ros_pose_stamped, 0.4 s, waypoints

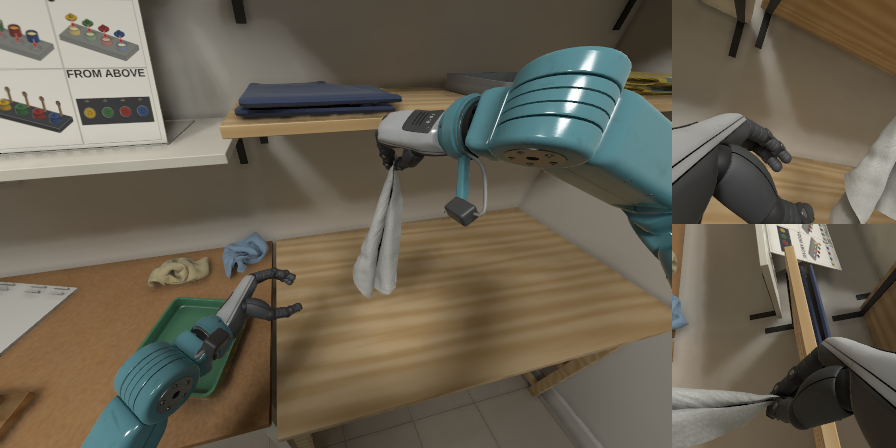R 489 -194 478, 64 -24 -73, 66 66 36, 0, tips 16 42 125, 22 50 126, 7 47 125. L 428 13 249, 17 -89 -43, -98 -14 -12, 50, tips 15 -14 124, 21 -79 125, 4 -79 125. Base. Head -12 38. Camera 146 -18 634, 77 -16 -62, -21 -98 0
right_pose: {position: {x: 0.4887, y: -0.1938, z: 0.4784}, orientation: {x: 0.413, y: 0.833, z: 0.036, w: 0.367}}
right_gripper: {position: 0.0000}
right_thumb: {thumb_x: 0.0160, thumb_y: 0.0420, thumb_z: 0.1246}
right_index: {index_x: 0.0224, index_y: 0.0499, index_z: 0.1256}
right_middle: {middle_x: 0.0074, middle_y: 0.0474, middle_z: 0.1248}
left_pose: {position: {x: 0.4279, y: 0.0129, z: 0.2493}, orientation: {x: 0.616, y: -0.578, z: 0.435, w: 0.313}}
left_gripper: {position: 0.0496}
left_thumb: {thumb_x: 0.0152, thumb_y: -0.0144, thumb_z: 0.1243}
left_index: {index_x: 0.0209, index_y: -0.0790, index_z: 0.1254}
left_middle: {middle_x: 0.0043, middle_y: -0.0791, middle_z: 0.1253}
base: {forward: 0.0000, left: 0.0000, turn_left: 0.000}
head: {pan: -0.209, tilt: 0.664}

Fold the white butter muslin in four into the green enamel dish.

right_pose: {position: {x: 0.4943, y: -0.2001, z: 0.4702}, orientation: {x: 0.335, y: 0.841, z: -0.003, w: 0.425}}
right_gripper: {position: 0.0006}
right_thumb: {thumb_x: 0.0186, thumb_y: 0.0722, thumb_z: 0.1097}
right_index: {index_x: 0.0182, index_y: 0.0285, index_z: 0.1147}
right_middle: {middle_x: 0.0054, middle_y: 0.0385, middle_z: 0.1197}
left_pose: {position: {x: 0.4267, y: -0.0024, z: 0.2428}, orientation: {x: 0.635, y: -0.536, z: 0.459, w: 0.315}}
left_gripper: {position: 0.0497}
left_thumb: {thumb_x: 0.0153, thumb_y: -0.0142, thumb_z: 0.1243}
left_index: {index_x: 0.0209, index_y: -0.0787, index_z: 0.1255}
left_middle: {middle_x: 0.0043, middle_y: -0.0793, middle_z: 0.1253}
base: {forward: -0.0001, left: 0.0002, turn_left: 0.000}
head: {pan: -0.212, tilt: 0.664}
